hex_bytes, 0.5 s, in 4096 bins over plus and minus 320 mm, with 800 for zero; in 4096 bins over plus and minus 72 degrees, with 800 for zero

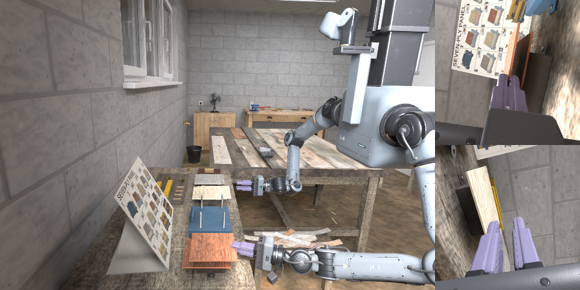R 122 511 1232, -100 0 -3, 0 -100 0, 18. L 75 534 758, -95 0 31, 0 100 0, 2. Base. Camera 597, 1 24 97, 100 -3 0

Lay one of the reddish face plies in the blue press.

7FE8017FF800800800CF9A956978B78038017F1FFF800800800
